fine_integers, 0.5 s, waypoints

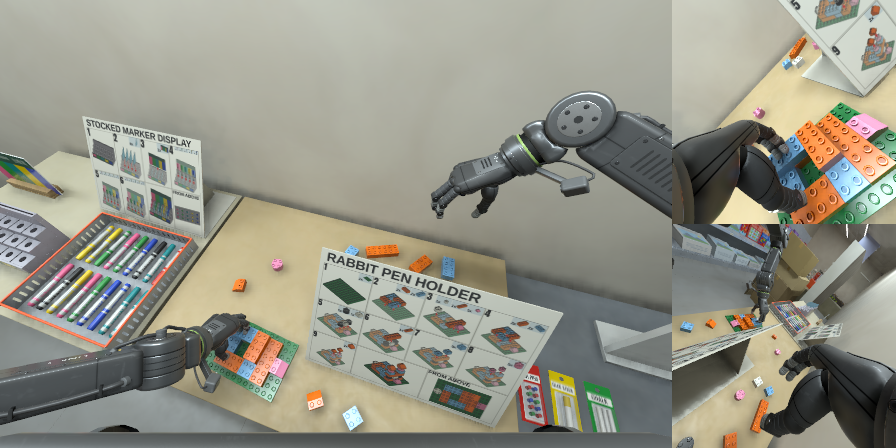R 446 -223 333, 0 0 -100, 7 100 0, 51, tips 13 8 105, 20 71 105, 6 71 105, -8 34 55, -18 33 50. L 297 228 57, -5 2 -100, -92 40 5, 47, tips 12 -8 105, 19 -67 104, 5 -67 104, -8 -34 55, -18 -33 50. Base. Head 0 52. Camera 123 -1 704, 62 0 -78, 0 -100 0
44644,-22290,33263,1139,31392,26,5123,1278,752,10459,1961,7121,10512,552,7150,10526,-835,3356,5543,-1806,3259,4992,29661,22764,5688,17030,-25985,-642,4697,1204,-753,10451,1877,-6727,10399,486,-6693,10375,-807,-3396,5524,-1763,-3258,5002,0,0,0,-1,9003

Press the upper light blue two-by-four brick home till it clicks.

44831,-22216,33256,1143,31413,4,5150,1301,767,10456,2036,7175,10541,554,7133,10523,-836,3357,5556,-1753,3278,4909,29239,22901,5341,16921,-25801,-1104,5742,1209,-748,10451,2208,-7729,10589,605,-7763,10651,-809,-3403,5526,-1743,-3250,5004,5,-4,1,28,9031
